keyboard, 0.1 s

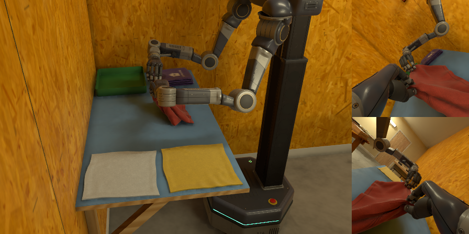R -92 640 1440, -2 81 -58, 15 -57 -81, 3, tips 16 35 125, 22 53 126, 4 53 126, -13 48 122, -28 49 109. L -69 640 1286, -18 81 55, 8 58 -81, 2, tips 16 -34 125, 22 -51 126, 3 -53 128, -13 -48 122, -28 -49 109. Base. Camera 1564, 0 50 87, 100 1 0

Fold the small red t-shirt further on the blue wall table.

R> a3 f3 s1 l1 x3 L> a3 f3 s1 x2
